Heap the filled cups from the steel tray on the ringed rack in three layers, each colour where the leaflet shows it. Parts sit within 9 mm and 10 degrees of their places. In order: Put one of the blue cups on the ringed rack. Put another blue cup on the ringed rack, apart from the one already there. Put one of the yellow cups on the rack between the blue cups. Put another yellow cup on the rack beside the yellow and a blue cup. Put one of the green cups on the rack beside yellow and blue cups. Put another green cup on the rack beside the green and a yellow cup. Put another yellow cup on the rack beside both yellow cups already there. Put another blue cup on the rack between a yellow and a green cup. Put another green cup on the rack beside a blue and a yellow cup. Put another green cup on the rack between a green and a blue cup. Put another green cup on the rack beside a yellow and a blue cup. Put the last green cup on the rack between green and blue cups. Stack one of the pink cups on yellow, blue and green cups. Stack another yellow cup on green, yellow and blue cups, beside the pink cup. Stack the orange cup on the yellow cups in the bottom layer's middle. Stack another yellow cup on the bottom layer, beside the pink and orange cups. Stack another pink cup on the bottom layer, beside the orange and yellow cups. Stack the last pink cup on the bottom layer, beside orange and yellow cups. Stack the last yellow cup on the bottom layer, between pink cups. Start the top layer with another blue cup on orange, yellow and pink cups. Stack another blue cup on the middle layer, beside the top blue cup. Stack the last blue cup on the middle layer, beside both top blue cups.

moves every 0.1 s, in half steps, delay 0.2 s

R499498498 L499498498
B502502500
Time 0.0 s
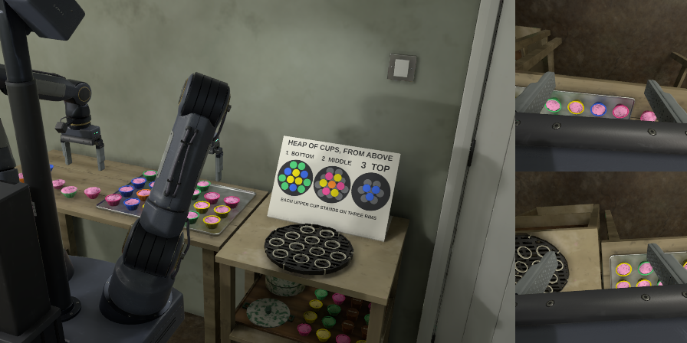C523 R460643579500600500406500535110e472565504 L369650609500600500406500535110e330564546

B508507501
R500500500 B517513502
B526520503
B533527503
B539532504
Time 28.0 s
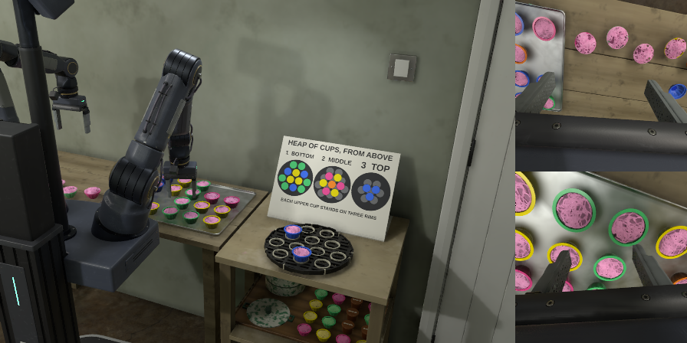C523 R433696653500600510400500497075e448572605 L334650690500600500405500530110e298564626

R405514518499482502500
R421518511500486500500
R444522507500492500500
R465524504500494500500
R486514501
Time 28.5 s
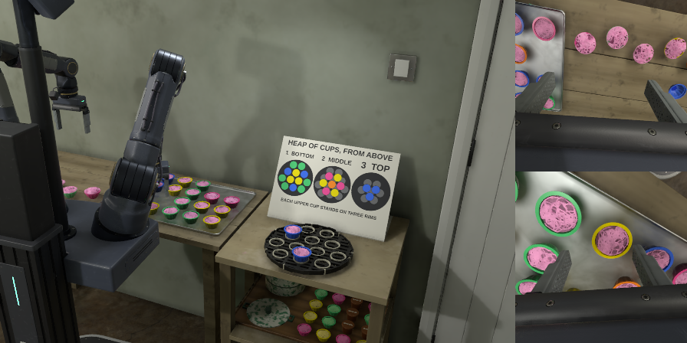C523 R409699658499600509402501480075e435574618 L333650690500600500405500530110e298564626

hold
hold
hold
R501500498
R503502497
R504502498
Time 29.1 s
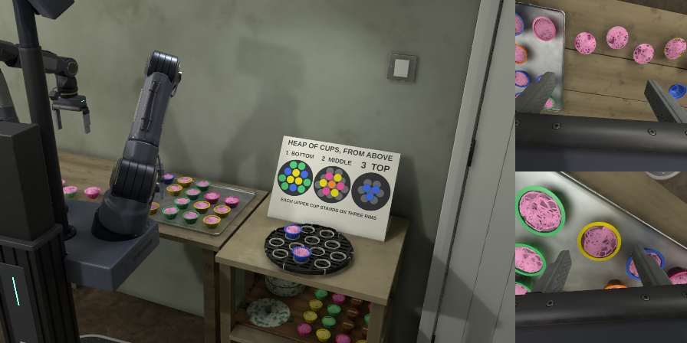C523 R406702658499600508402501479075e431576622 L333650690500600500405500530110e298564626

hold
hold
hold
R501520498
R503540497
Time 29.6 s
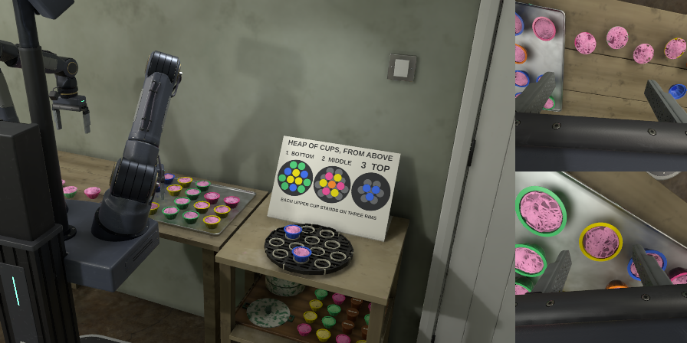C523 R406702658499600508402500479075e431576622 L333650690500600500405500530110e298564626

R503540497
R500528497
R500514497
hold
hold
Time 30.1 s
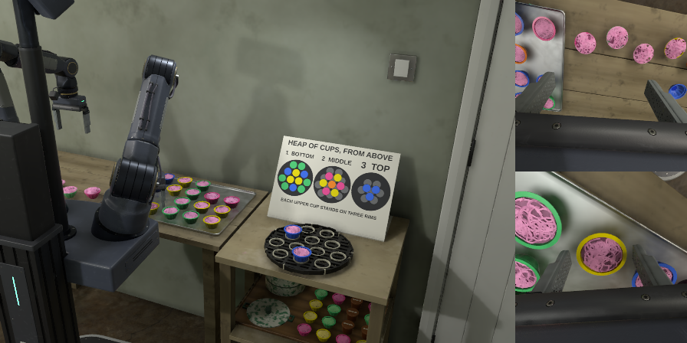C523 R406711658499600508402500479075e427580628 L333650690500600500405500530110e298564626

R498500499502500501481
hold
hold
R501498498
hold
hold
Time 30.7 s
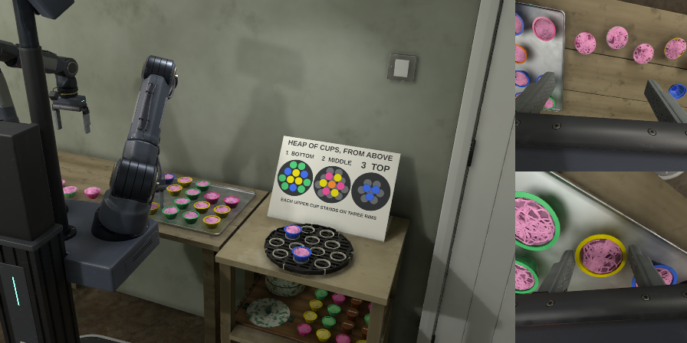C523 R406711658498600509402500479059e426581629 L333650690500600500405500530110e298564626

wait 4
R498498499
hold
hold
hold
R501482498
R504464498
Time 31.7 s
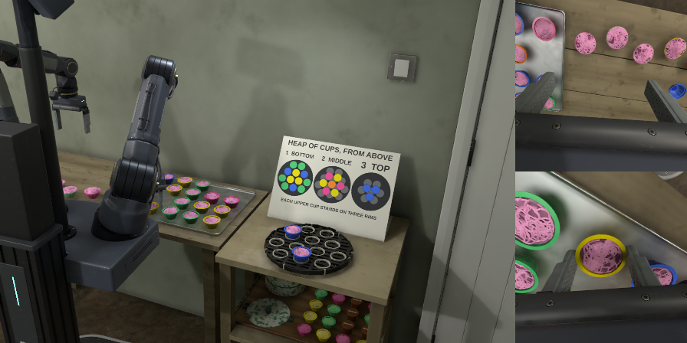C523 R406711658498600509402500479059e427580629 L333650690500600500405500530110e298564626

R515448495500504500500
R530440489498506499500
R560444483498508499500
R584456477500512500500
R602472472500514500500
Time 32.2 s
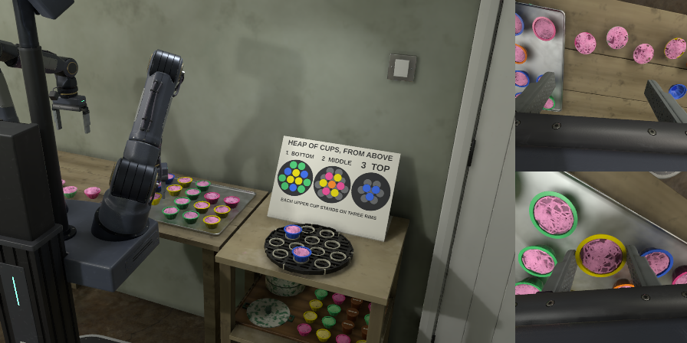C523 R413698657499600509402501482059e436573616 L333650690500600500405500530110e298564626

R604486469500516500500
R607494469500518500500
R604496466500518500500
R601498463500518500500
R604498460500520500500
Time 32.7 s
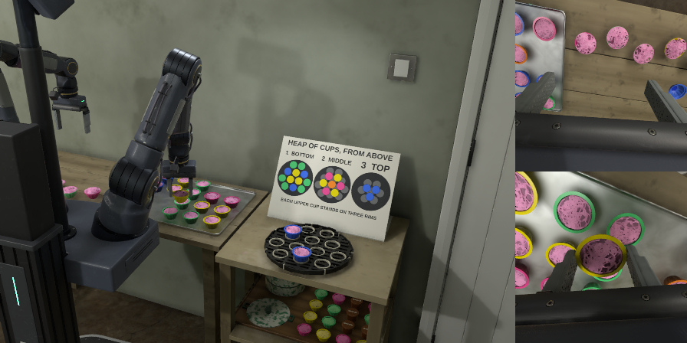C523 R440694649499600509400500497059e450571601 L334650690500600500405500530110e298564626

R602498459498522499500
R601496458498522499500
R599496456501522498500
R602498453501522498500
R599498454500522500500
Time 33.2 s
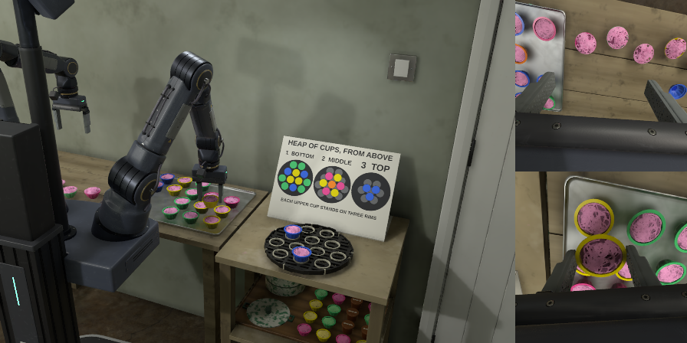C523 R468694638501600509401500517059e457571589 L334650690500600500405500530110e298564626

R597498452498522499500
R596496448498522499500
R596496445500522500500
R594498444501520498500
R594498444500520497500
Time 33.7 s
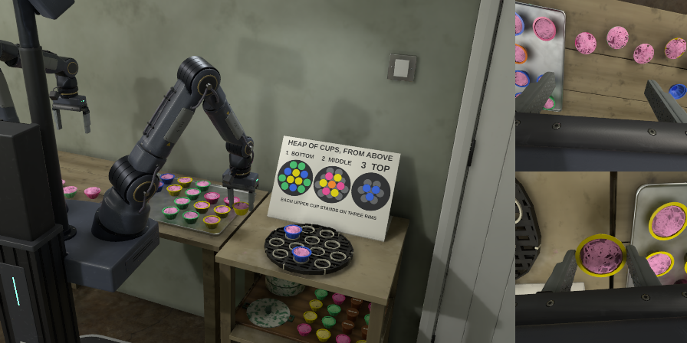C523 R492693627502600508406500535059e461573584 L334650690500600500405500530110e298564626

R591498441498518499500
R591498441500516500500
R591502439500516500500
R585504439500514500500e534528482
R577508442501512498500
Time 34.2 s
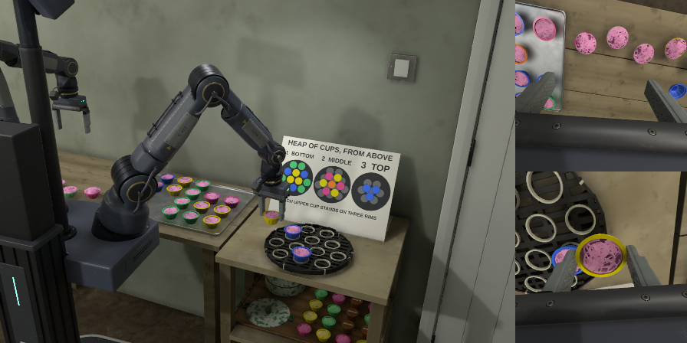C523 R517693612504600508413500550059e468577580 L334650690500600500405500530110e298564626

R566512449501510498500
R543518466
R525520477498504499500
R511514488
hold
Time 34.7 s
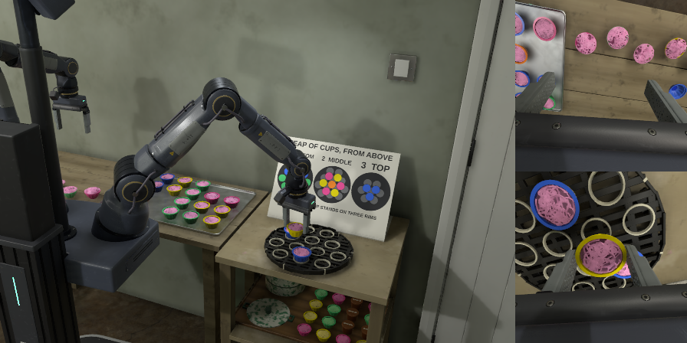C523 R534698599505600507418500557059e477586576 L334650690500600500405500530110e298564626

hold
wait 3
R497496500
hold
hold
hold
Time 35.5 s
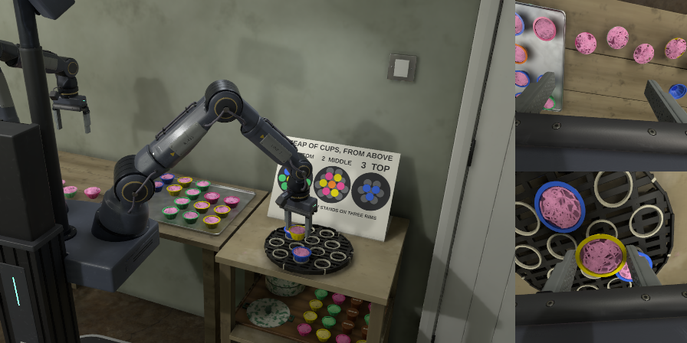C523 R535698598505600507418500558059e478586576 L334650690500600500405500530110e298564626

R496520499
R496540499
R497544500
R498532499
R498520499
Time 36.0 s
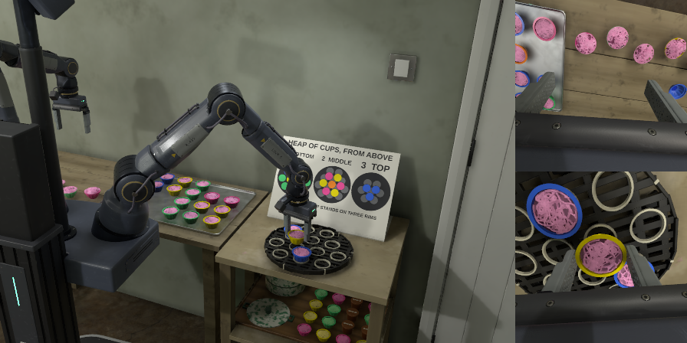C523 R534705599505600507418500558059e480589577 L334650690500600500405500530110e298564626

R498510499500500500511
R498504499
hold
hold
hold
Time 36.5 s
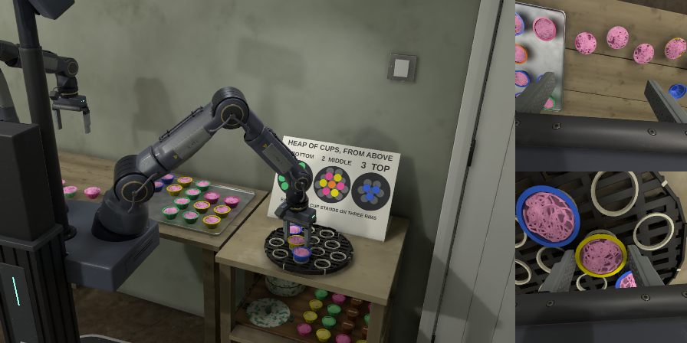C523 R534708598505600507418500558070e482591578 L334650690500600500405500530110e298564626

hold
R497480500
R496462502
R488446511500500500503
R473444524500498500500
R454452550
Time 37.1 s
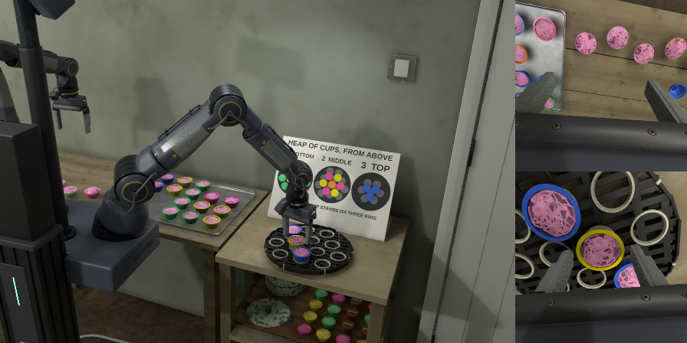C523 R533702599505600507418500558070e479587577 L334650690500600500405500530110e298564626

R434470570501498498500
R426484582503496500500
R425492583503496500500
R426496579500496500500
R425498580501496498500
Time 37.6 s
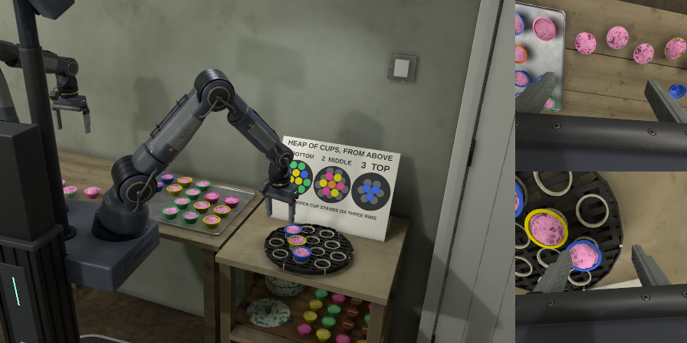C523 R517695617505600508417500555073e470579583 L334650690500600500405500530110e298564626

R425498583503494500500
R426500582503494500500
R425500583501494498500
R423500582501494498500
R423498582503494500500
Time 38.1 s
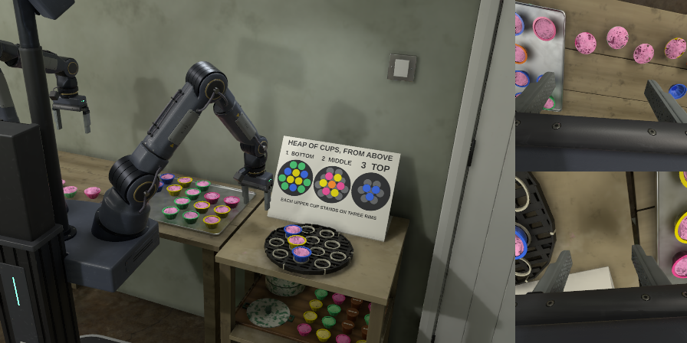C523 R500695637506599510414500552073e465577590 L334650690500600500405500530110e298564626

R423498582503494500500
R427500580503494500500
R426500582503494500500
R425500583503494500500
R426498582503494497500
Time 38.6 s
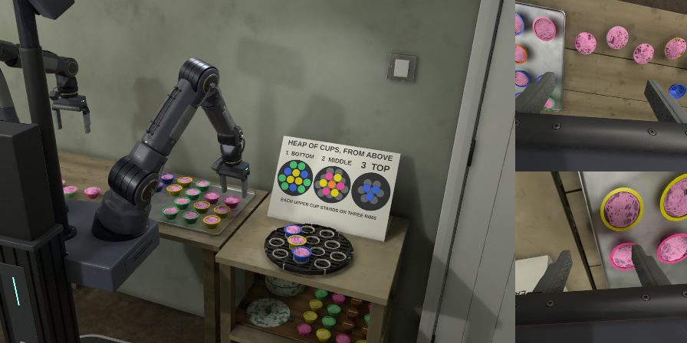C523 R478695662506599512412500547073e458578606 L334650690500600500405500530110e298564626

R426500579503494497500e471516552
R425500580503494500500e471520552
R427500580503494500500e467520553
R425498583503494500500
R427500580503496500500
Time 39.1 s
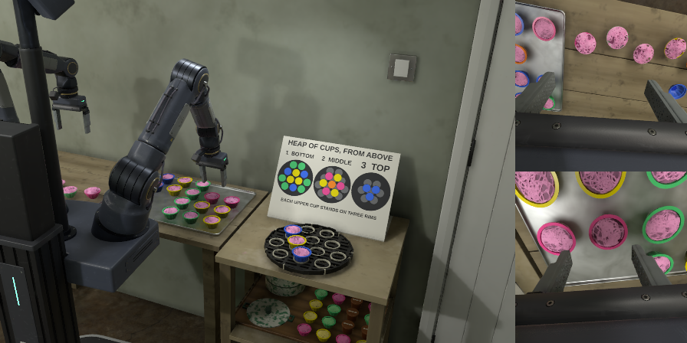C523 R460695681507599514409500542073e451581617 L334650690500600500405500530110e298564626

R426500582503496500500
R427504580503496500500
R425506580503496500500
R434512570501496498500
R446516559
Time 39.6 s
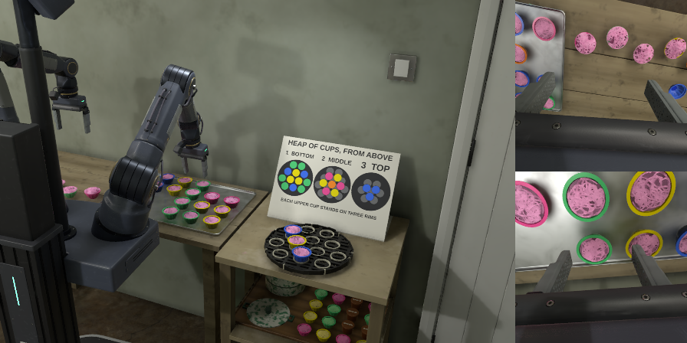C523 R439696706506599515408500538073e437590635 L334650690500600500405500530110e298564626

R463524539
R479524524502498501500
R491516511
R499504502
hold
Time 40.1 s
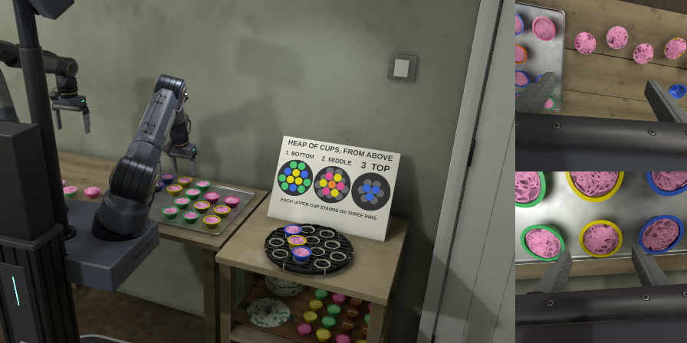C523 R430702716506599516407500537073e432598643 L333650690500600500405500530110e298564626

hold
hold
hold
R503498497
hold
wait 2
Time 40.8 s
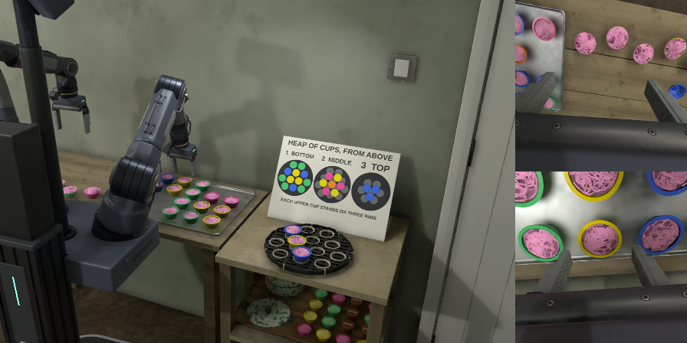C523 R430702716506599516407500537073e432598643 L333650690500600500405500530110e298564626

R500522497
R501544496
R503544497
R501530498
R501514498
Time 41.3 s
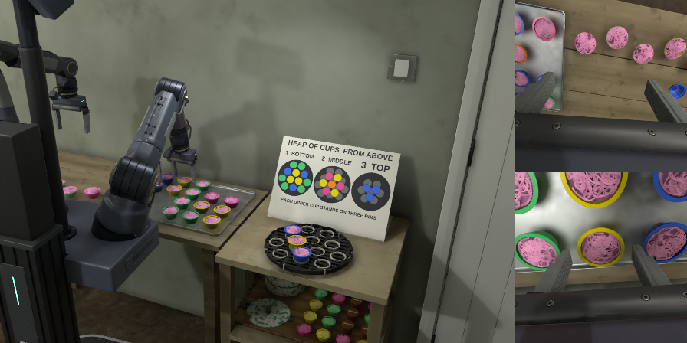C523 R430709715506599516407500537073e432602645 L333650690500600500405500530110e298564626

hold
hold
R500500497500500500483
hold
R500498497
hold
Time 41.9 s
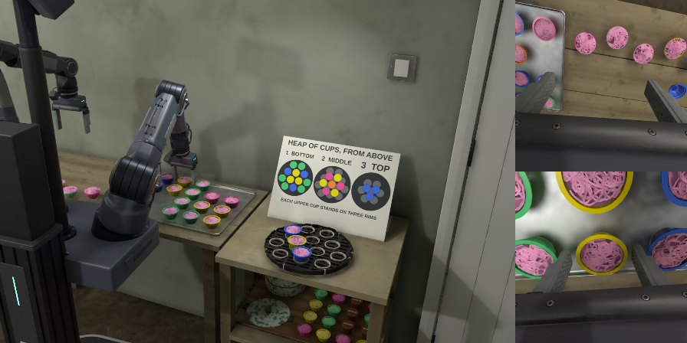C523 R430711715506599516407500537072e432603645 L333650690500600500405500530110e298564626

hold
hold
R498482499
R500462497
R511442488503504500500
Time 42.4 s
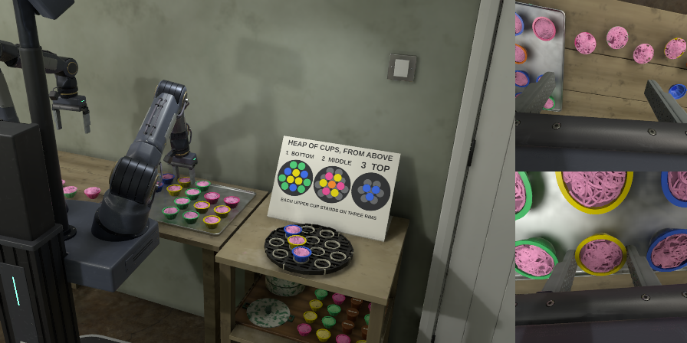C523 R430711715506599516407500537059e431603645 L333650690500600500405500530110e298564626

R525434474501506498500
R546440453500508500500
R563456433499508502500
R577474421500510500500
R581486417500512500500
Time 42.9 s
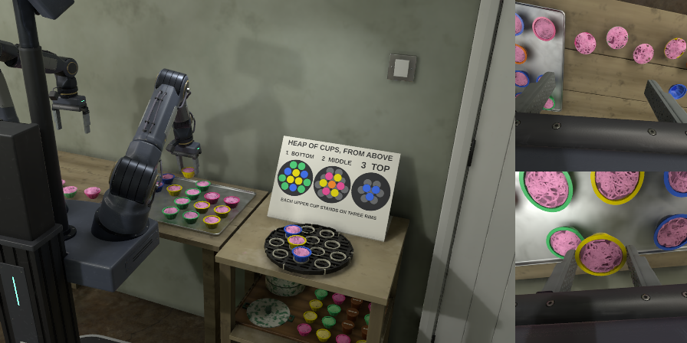C523 R437697708507598516409500541059e434592638 L333650690500600500405500530110e298564626

R579494415500514500500
R578498417500516500500
R577498418498516499500
R578498420497516500500
R579498418499518502500
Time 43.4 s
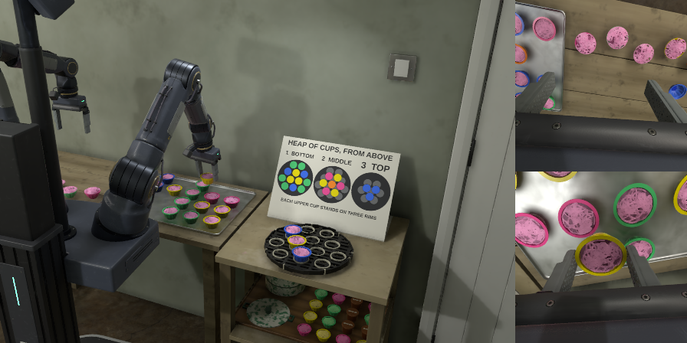C523 R460694685510598515415500553059e446581621 L334650690500600500405500530110e298564626

R581498417500520500500
R579498415500518500500
R579498415500518500500
R579498415498520499500
R577496418498520499500
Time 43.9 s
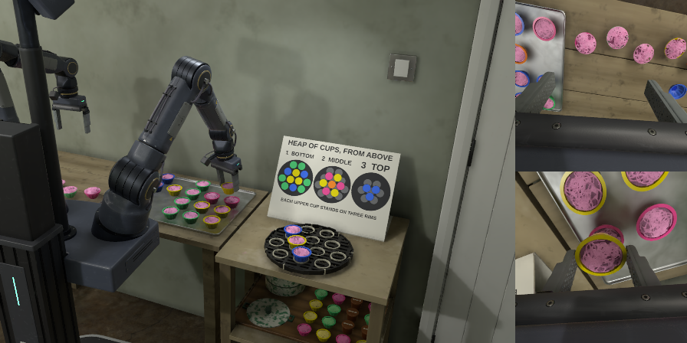C523 R479694665511598514424500565059e453577610 L334650690500600500405500530110e298564626

R577496418500520500500
R579498418500520500500
R581498417500518500500
R577498418500518500500
R577496418500518500500
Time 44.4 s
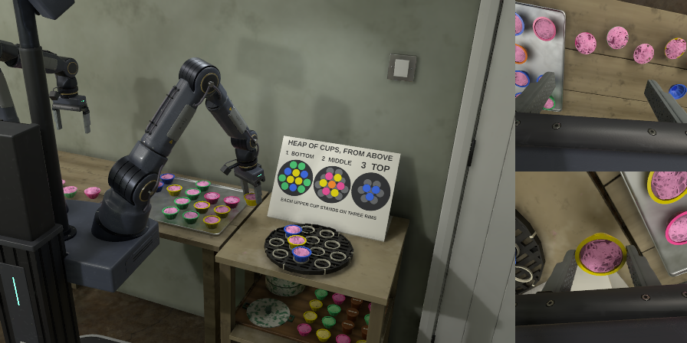C523 R501694643513598511437500578059e460576598 L334650690500600500405500530110e298564626

R578498417498518499500
R579498418498516499500
R579498415500516500500
R578498417501516498500
R577498418501514498500
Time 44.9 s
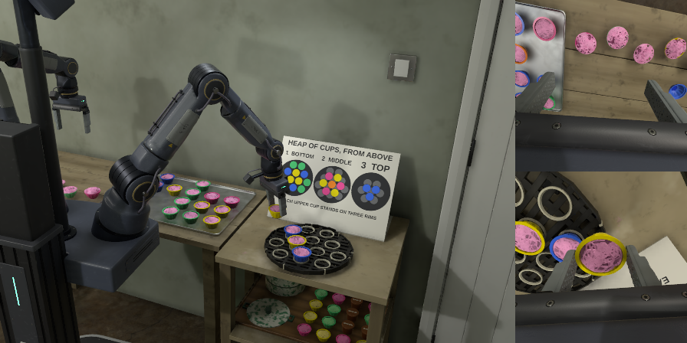C523 R524693619515599508452500587059e468579587 L334650690500600500405500530110e298564626

R577500418498512499500
R575502420498512499500
R569508427500510500500
R555512440500506500500
R539518455500504500500
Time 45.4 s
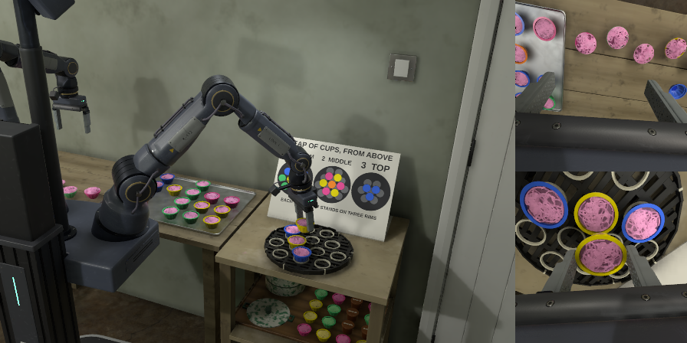C523 R542694600516598507461500592059e475584582 L334650690500600500405500530110e298564626

R524520473501504498500
R511514488
R501504496
hold
hold
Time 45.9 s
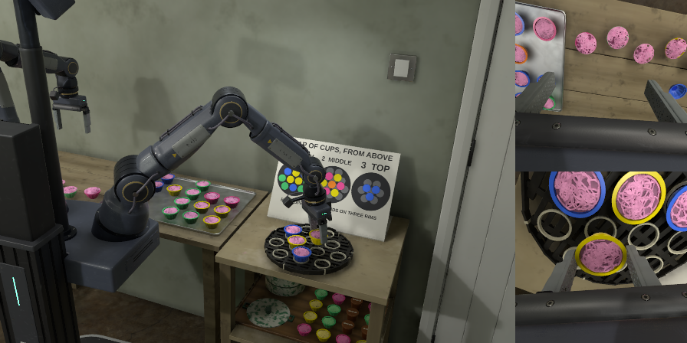C523 R551699592516598507464500593059e481591579 L334650690500600500405500530110e298564626

hold
hold
hold
R497496500
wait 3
R498520499
R498540499
R497542497
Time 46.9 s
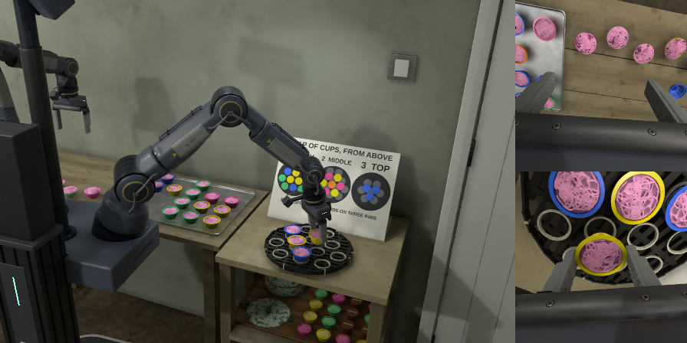C523 R550699592516598507464500593059e481590579 L334650690500600500405500530110e298564626

R497532497
R496520499
R497510500500500500511
hold
R498500499
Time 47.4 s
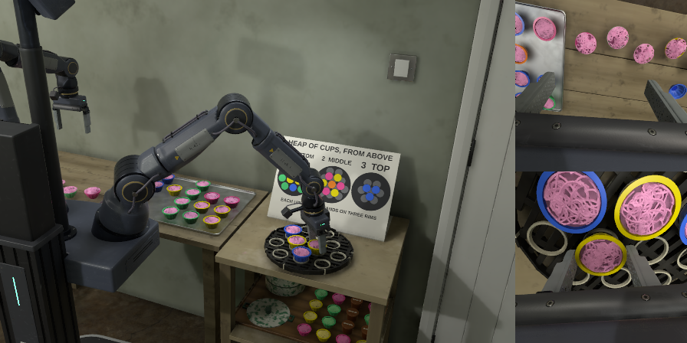C523 R550708592516598506464500593059e485596580 L334650690500600500405500530110e298564626

hold
hold
hold
R498480499
R496462502e487478491
R485446511500498500503
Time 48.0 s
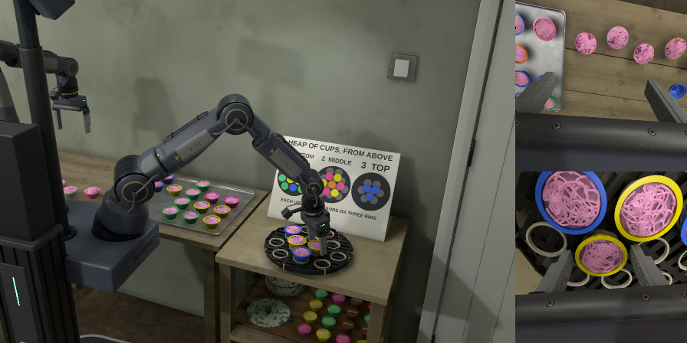C523 R550708592516598506464500593070e485596580 L334650690500600500405500530110e298564626

R469440523500496500500
R446452546500494500500
R425470565500494500500
R414484574500492500500
R414492574500490500500
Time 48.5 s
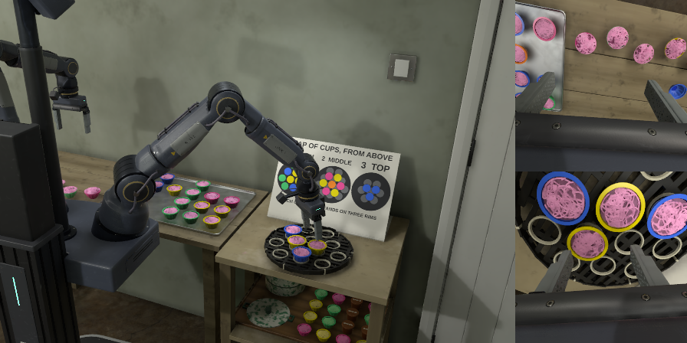C523 R542696600516598507461500592072e475584581 L334650690500600500405500530110e298564626

R414498574500488500500
R413498575500488500500
R410500576500488500500
R412498577500486500500
R414498574502486501500
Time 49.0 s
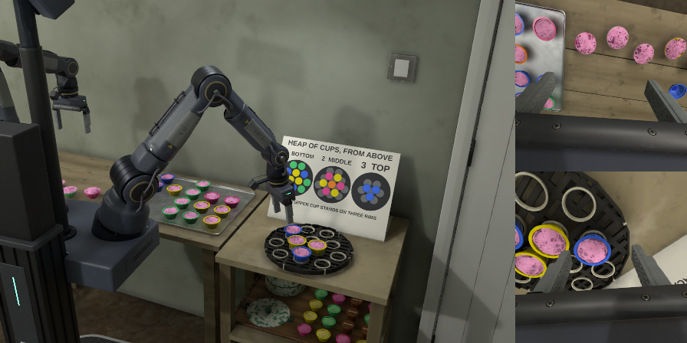C523 R522695617516598508454500589073e468578587 L334650690500600500405500530110e298564626

R414498574502486501500
R411500574499484502500
R413500575500484500500
R414500574500484500500
R414500574500482500500
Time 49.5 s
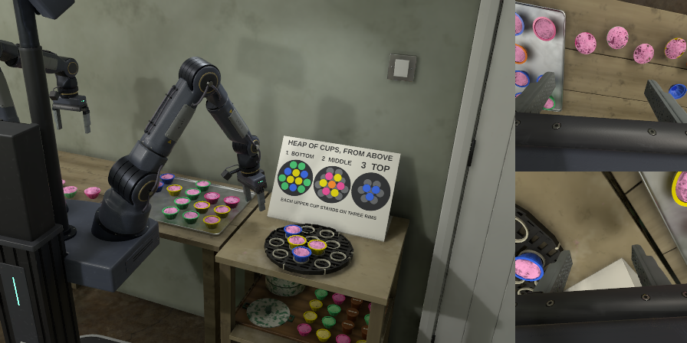C523 R498695638514598510442500582073e460575596 L334650690500600500405500530110e298564626

R414500574500482500500
R414498574502484501500
R414498574502484501500
R413500575500482500500
R414500574500482500500
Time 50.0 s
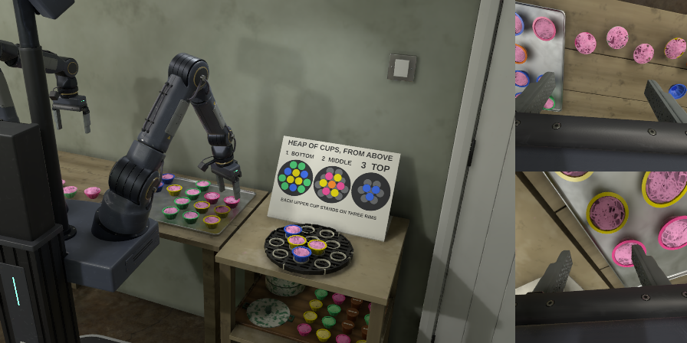C523 R476695658513598512430500572073e451574607 L334650690500600500405500530110e298564626

R413498575500482500500e469516545
R413498575502484501500
R412500577502484501500
R413500575500484500500
R416500572500484500500
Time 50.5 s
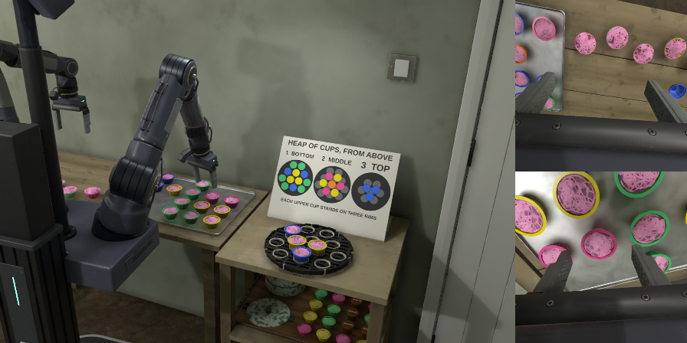C523 R450695681510599514419500559073e439579622 L334650690500600500405500530110e298564626

R413498575502484501500
R414498574503484500500
R416500572501486498500
R414500574500488500500
R416500575500488500500
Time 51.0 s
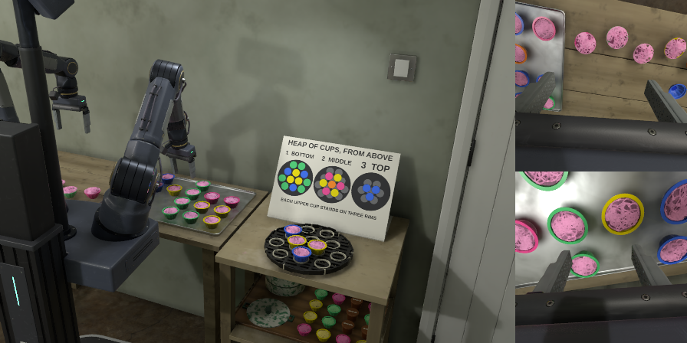C523 R428695701508598515411500546073e428587634 L334650690500600500405500530110e298564626

R416500575502488501500
R413504575502488501500
R417506571502490501500
R426512563501492498500
R440516551501494498500
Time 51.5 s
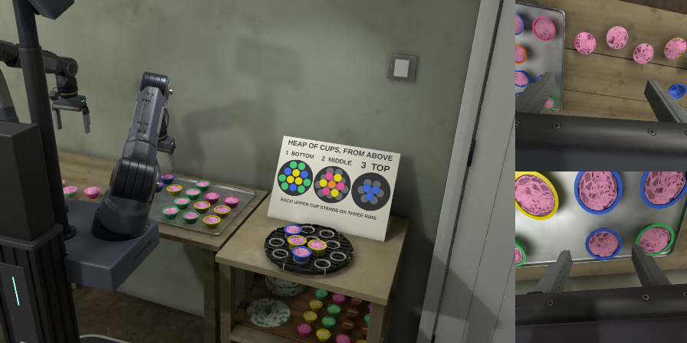C523 R404696721506599516407500537073e415602646 L333650690500600500405500530110e298564626

R457522537502496501500
R475524523
R491516508
hold
R501498498
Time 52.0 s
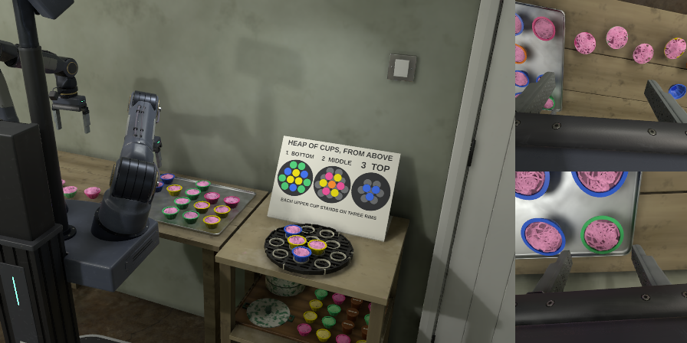C523 R392702732506599516406500533073e407615652 L333650690500600500405500530110e298564626

hold
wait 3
R503498497
R504498495
hold
hold
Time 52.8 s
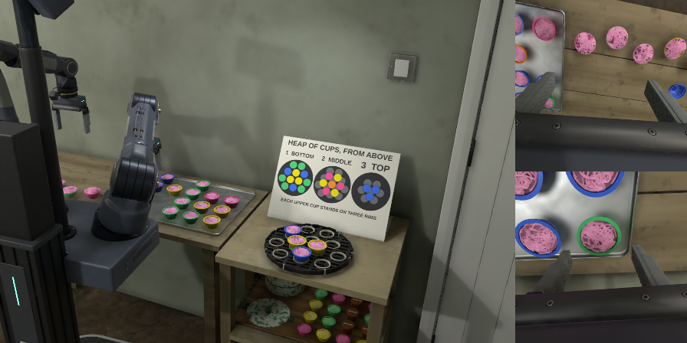C523 R392702732506599516406500533073e407615652 L333650690500600500405500530110e298564626

hold
R503520500
R503542500
R503544497
R501530498
